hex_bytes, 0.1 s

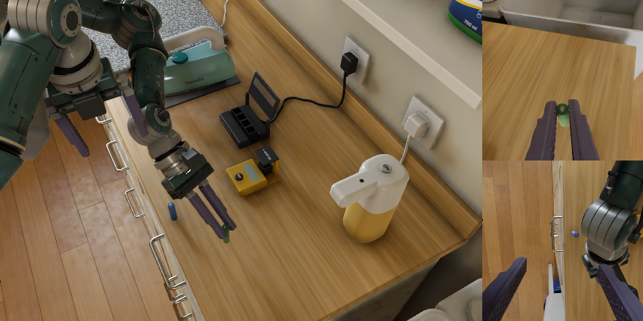R -202 491 440, 5 99 11, 93 -9 35, 80. L -41 695 401, 54 69 -48, -66 0 -75, 13. Camera 774, -1 78 63, 100 2 0

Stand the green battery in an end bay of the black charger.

8008008008008008000007EA70B76B8A580175CFFF
